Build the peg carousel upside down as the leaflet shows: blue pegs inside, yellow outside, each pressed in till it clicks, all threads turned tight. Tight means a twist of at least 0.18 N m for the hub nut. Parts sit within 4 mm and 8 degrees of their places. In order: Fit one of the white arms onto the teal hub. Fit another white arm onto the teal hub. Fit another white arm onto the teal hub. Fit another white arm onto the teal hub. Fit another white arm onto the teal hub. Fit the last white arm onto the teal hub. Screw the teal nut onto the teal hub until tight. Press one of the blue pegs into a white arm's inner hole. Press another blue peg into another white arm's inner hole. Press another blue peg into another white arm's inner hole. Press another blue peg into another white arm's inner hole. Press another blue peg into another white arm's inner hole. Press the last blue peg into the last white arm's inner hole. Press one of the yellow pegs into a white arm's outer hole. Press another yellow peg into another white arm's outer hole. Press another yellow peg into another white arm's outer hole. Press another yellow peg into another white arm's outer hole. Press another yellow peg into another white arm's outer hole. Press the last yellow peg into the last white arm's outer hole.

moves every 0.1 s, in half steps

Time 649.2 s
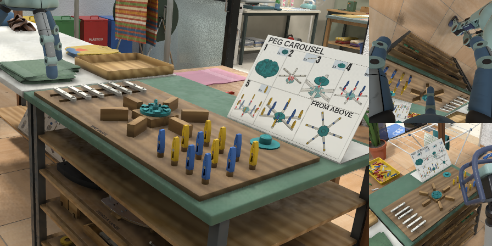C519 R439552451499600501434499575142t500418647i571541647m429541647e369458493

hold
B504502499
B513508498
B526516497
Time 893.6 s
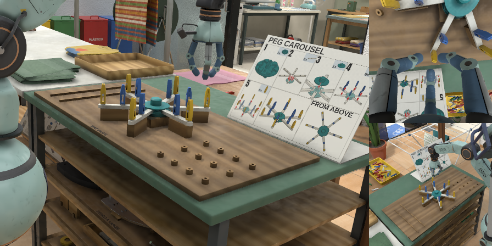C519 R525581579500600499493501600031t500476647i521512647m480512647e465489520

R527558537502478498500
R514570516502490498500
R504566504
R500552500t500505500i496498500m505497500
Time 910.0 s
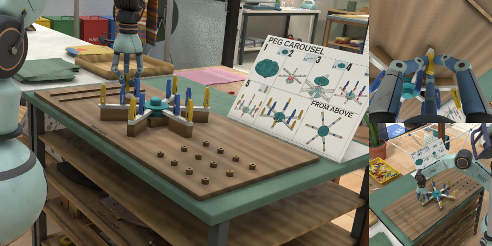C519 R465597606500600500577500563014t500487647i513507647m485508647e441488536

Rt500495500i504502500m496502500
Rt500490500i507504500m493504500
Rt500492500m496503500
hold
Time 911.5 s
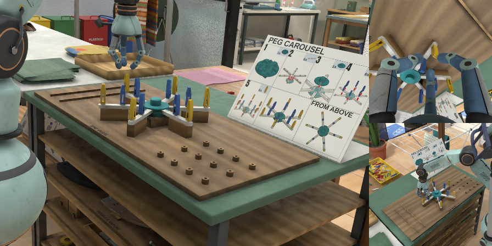C519 R463583602500600500566500575031t500477646i520512647m479512647e439479528

R474496425498440500500
R474498427498438500500
R474500429498438500500
R474502427498438500500
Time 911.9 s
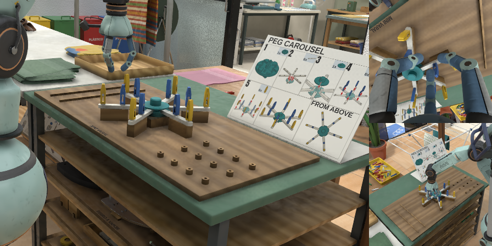C519 R458582586500600500525500597031t500477646i520512647m479512647e435470516

R472504425498440500500
R474512429498448500500
R483540450500464500500
R493564478500484500500
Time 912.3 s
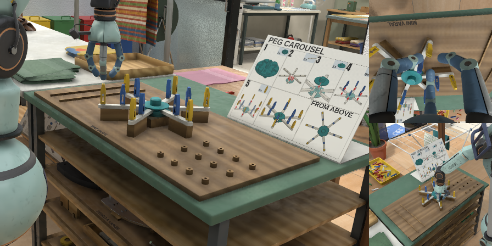C519 R452586571500600501488499599031t500477646i520512647m479512647e433465508

R498566496498494500500
R500550500t500505500i496497500m505497500
R500528498
Rt500505500i496498500m505497499
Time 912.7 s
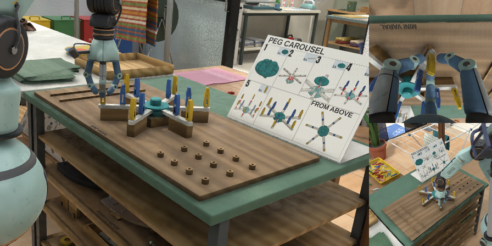C519 R452597570500600500485500599024t500480647i518510647m483510647e435469514

Rt500505500i495498500m506497499
Rt500505500i495498500m505497500
Rt500505500i495497500m501500500
Rt500505500i499499500m499501500
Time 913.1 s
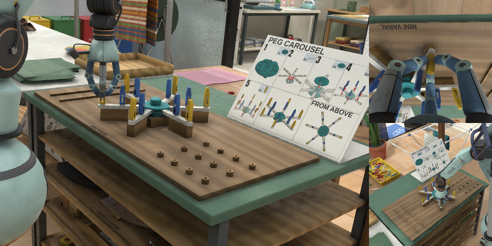C519 R452597570500600500485500599015t500486647i514508647m486508647e435469514

Rt500505500
Rt500502499i495497498m506497498
Rt500504497i490494495m512493495
Rt500507495i485492492m516491492
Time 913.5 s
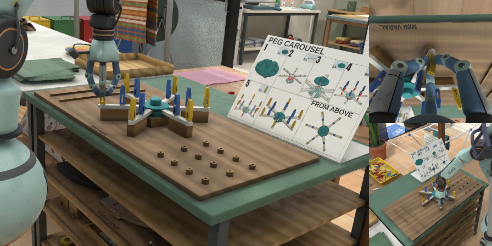C519 R452597570500600500485500599012t500488646i513507647m486507647e435469514

Rt500505497i489496495m511495495
hold
Ri489497495
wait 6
Ri489498495m511496495
R500500498
R500500496500498500500
hold
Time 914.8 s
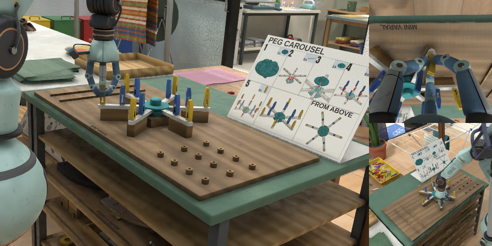C519 R452597570500600500484500599011t500489646i513506647m487507647e435469514

R500500498500498500500
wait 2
Rt500503499i491499496m509497496
Rt500501500i497500499m503499499
Rt500499500i501500500m499501500
Rt500497500i503502500m497502500
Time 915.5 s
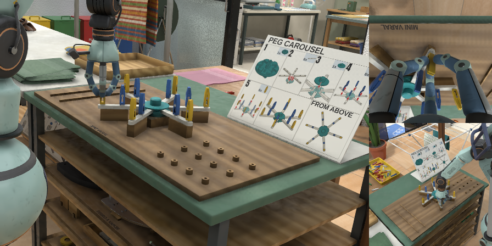C519 R452597570500600500484500599014t500488646i514507647m485507647e435469514

Rt500495500i504503500m496502500
Rt500490500i507505499m493505499
Rm495504499
Ri503503500m497502500
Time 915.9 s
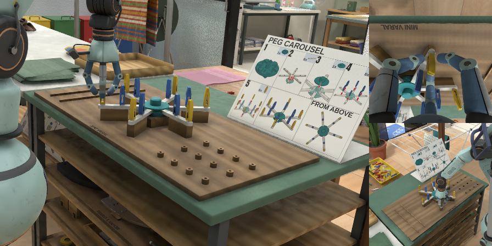C519 R452597570500600500484500599030t500478646i520511646m479511646e435469514

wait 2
Rm501500500
hold
R500496500
R500480500
R500458498
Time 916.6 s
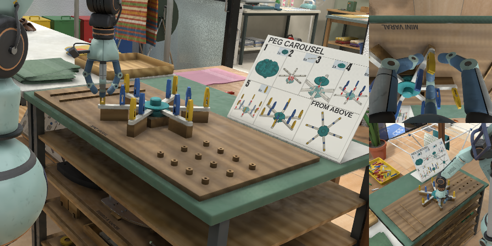C519 R452595570500600500484500599031t500477646i520512647m480512647e435468513

R498432496
R496412492t500493501i505503500m495503500
R491404474t500482501i515508500m485509500
R483404452t500483500
